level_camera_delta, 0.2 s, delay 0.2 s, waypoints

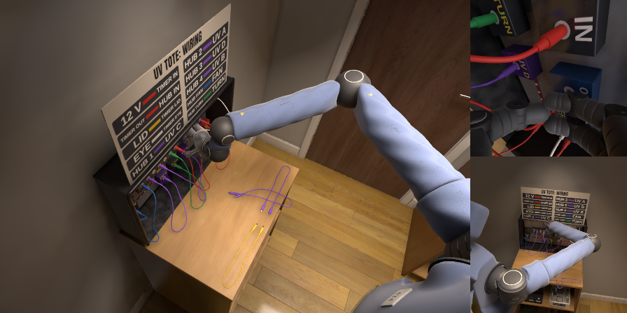R -104 960 818, -38 60 70, -37 -79 48, 0, tips 0 -10 159, 15 4 159, -15 6 160. Base. Camera 1132, 5 79 61, 100 -7 0

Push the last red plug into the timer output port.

R497493491499499518500t500507496i500499499m500496497 B500500500
